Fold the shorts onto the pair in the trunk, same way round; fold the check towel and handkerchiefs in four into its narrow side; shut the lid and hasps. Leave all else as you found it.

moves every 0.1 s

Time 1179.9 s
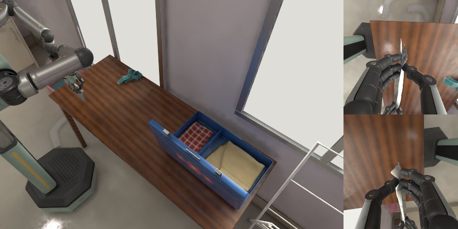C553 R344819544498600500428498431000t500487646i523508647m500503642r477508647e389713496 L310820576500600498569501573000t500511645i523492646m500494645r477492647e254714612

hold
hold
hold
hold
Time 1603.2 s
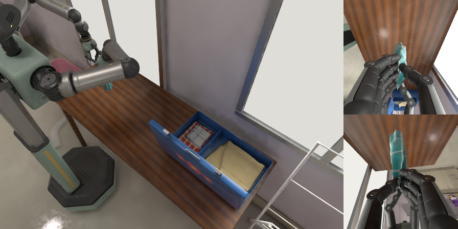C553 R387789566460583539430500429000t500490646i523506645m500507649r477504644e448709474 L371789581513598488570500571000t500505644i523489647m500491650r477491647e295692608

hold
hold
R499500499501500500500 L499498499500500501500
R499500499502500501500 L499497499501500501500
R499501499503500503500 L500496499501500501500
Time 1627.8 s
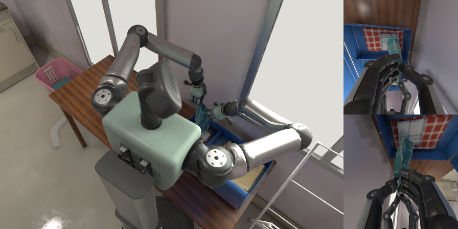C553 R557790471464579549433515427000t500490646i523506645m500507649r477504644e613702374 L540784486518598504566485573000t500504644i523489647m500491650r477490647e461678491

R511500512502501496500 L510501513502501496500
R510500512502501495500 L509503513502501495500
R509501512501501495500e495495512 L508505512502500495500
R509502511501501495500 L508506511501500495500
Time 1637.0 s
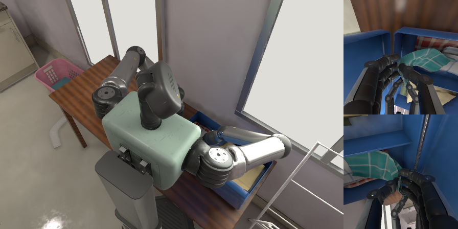C553 R524830435449584520434478428000t500490646i523506645m500507649r477504644e606726378 L504826447497595468565526571000t500504644i523489647m500490650r477490647e455708493

R499499499500502500500 L502500502500502500500
R499499500500503499500 L503501503501503499500
R500499500500504499500 L504501505501504499500
R500500500500506499500 L506502506501505499500
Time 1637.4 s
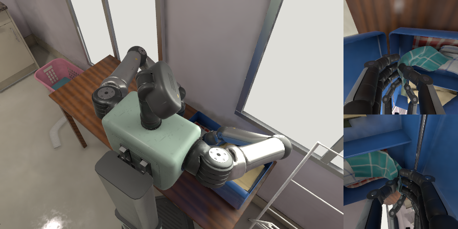C553 R523829436451584522431478431000t500490646i523506645m500507649r477504644e606727378 L506826449496595469568525569000t500504644i523489647m500490650r477490647e456708493

R500500500500507498500 L507503507501507498500
R500499500500507498500 L508504508502508498500
R500499501499508498500 L509505510502508498500
R501500502499508498500 L510506511502508498500
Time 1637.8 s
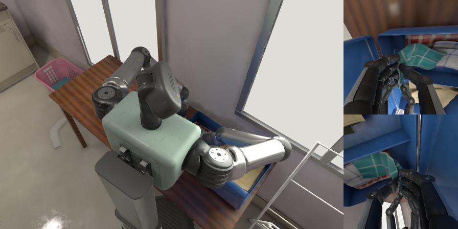C553 R524830436457586528422480440000t500490646i523506645m500507649r477504644e606728376 L510829454495596472577521560000t500504644i523489647m500490650r477490647e461708492

R501500503500507497500 L510507511502508498500
R503502504500506497500 L510507511502506497500e506509497
R504505506500505498500 L509508511501504497500e504512497
R506508509500504497500 L509509511501504498500e507508496
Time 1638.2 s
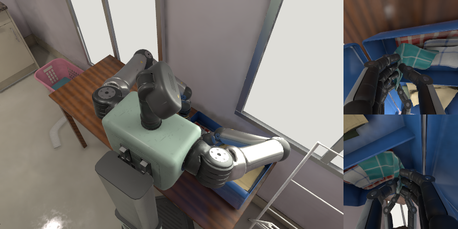C553 R526831439462587531417482447000t500490646i523506645m500507649r477504644e605729377 L515832459496596474583518553000t500504644i523489647m500490650r477490647e464711490

R508510510500504497500 L510509510501504498500
R509512510500504498500 L511510510501504498500
R509511510500504498500e495501508 L511509510501504498500
R509510510500503497500e495501508 L510509509501503497500
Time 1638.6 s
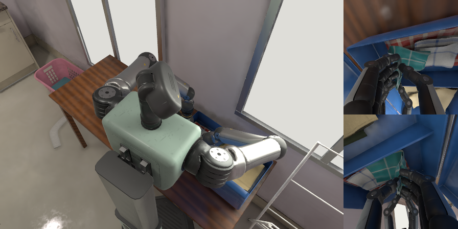C553 R530836443467589532414485452000t500490646i523506645m500507649r477504644e603731379 L519836463497597475586515548000t500504644i523489647m500490650r477490647e468714488

R509509510501502497500e495504505 L510509510501502497500
R508509508501502498500e496504504 L510509509500502498500
R509509508500503498500 L511509509500502498500e508512493
R509508506500502498500 L510508508501502498500e505513494
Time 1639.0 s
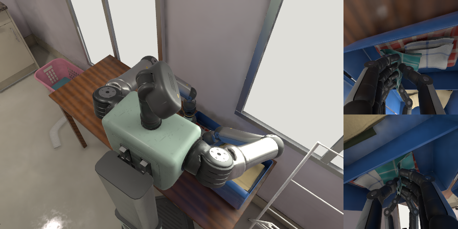C553 R535841448471590534411489456000t500490646i523506645m500507649r477504644e601732381 L525841468500597475589512545000t500504644i523489647m500490650r477490647e471717486

R508507505501501498500 L509506506501501498500e504511495
R507506504501501498500 L507505504501501498500
R505504503500501498500 L505504504
R503503502500501499500 L504503503500501499500
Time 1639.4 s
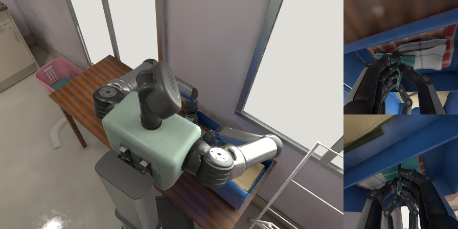C553 R538844450474590535410491457000t500490646i523506645m500507649r477504644e600733382 L528844470502597476589509544000t500504644i523489647m500490650r477490647e473721484

R502502502 L502502502
L501501500
R500499500 L500500499
hold
hold
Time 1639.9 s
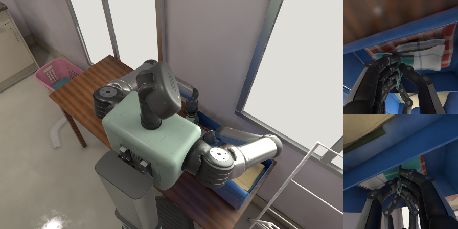C553 R538844451474590535410491457000t500490646i523506645m500507649r477504644e600734382 L529844471502597475590509543000t500504644i523489647m500490650r477490647e473721484

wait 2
R500500500 L499500500
R501501501500499499500 L500501500500499500500
R502502501 L500501500500498499500
R503502502500498499500 L501501501500498499500
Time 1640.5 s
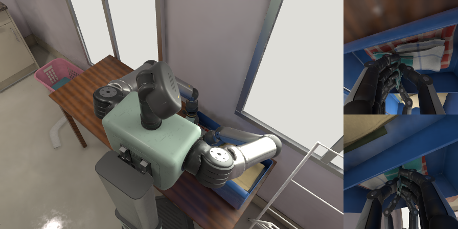C553 R539845451475590535411492456000t500490646i523506645m500507649r477504644e600734383 L529845471503597475589509545000t500504644i523489647m500490650r477490647e473722484

R503503502 L501502501500498499500
R502502502500497500500 L501503500500497499500
R502503502499497499500 L501503501
R503502503500498499500 L501502501501498500500
